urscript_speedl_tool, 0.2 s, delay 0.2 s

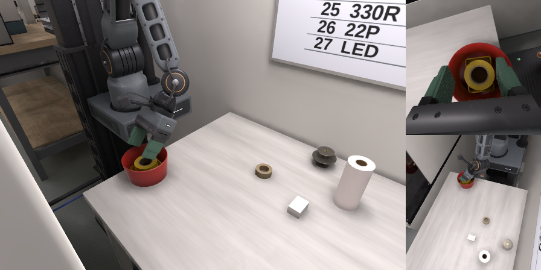R -172 387 523, -49 76 -42, -65 0 76, 67. Camera 483, -2 56 83, 100 3 0

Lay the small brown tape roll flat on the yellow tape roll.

speedl(in_tool([-0.132, -0.162, -0.094, 0.46, 0.18, -0.42]), a=5)
rq_move(81)
